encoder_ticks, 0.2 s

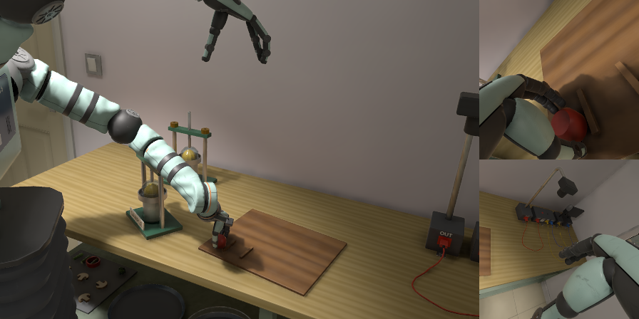R joints 128 55 -93 86 -108 91 -150, 509 -110 587, 0 0 -100, 100 0 0, 81, tips 13 -10 103, 18 89 104, 3 90 105. L joints 58 19 -80 55 64 -97 149, 535 168 28, 0 0 -100, -51 -86 0, 49, tips 13 -9 104, 20 -70 105, 5 -70 105. Torso joints 421. Base. Camera 368 -883 723, 18 90 -39, 98 -18 4
3504,2678,990,3028,816,3086,344,81,13,-10,103,18,89,104,3,90,105,2707,2268,1142,2672,2775,946,3744,49,13,-9,104,20,-70,105,5,-70,105,421,0,0,2048

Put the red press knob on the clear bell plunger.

3504,2678,990,3028,816,3086,344,81,13,-10,103,18,89,104,3,90,105,2707,2268,1142,2672,2775,946,3745,42,13,-15,104,20,-65,105,5,-65,105,421,0,0,2048
